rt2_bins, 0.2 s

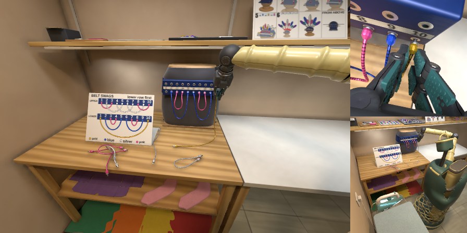R 762 -358 1073, 45 -13 -88, -30 -95 -1, 12. Head -9 28. Camera 140 -14 1289, 87 -14 -47, -16 -99 0

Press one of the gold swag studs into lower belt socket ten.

0 131 127 127 128 128 128 250 128 128
